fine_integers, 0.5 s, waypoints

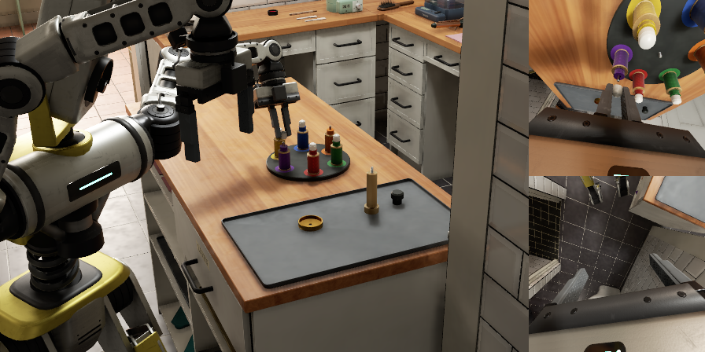R 404 5 432, 0 0 -100, 0 100 0, 110. L 13 686 115, 40 -28 -87, 58 81 0, 16. Base. Camera 1071 -747 848, -56 71 -43, 80 60 -5
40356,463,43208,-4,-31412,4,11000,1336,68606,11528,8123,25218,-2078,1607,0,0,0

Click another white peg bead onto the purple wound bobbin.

40355,465,43189,-4,-31414,3,11000,1132,68737,10740,8123,25221,-2071,31,-3,1,1
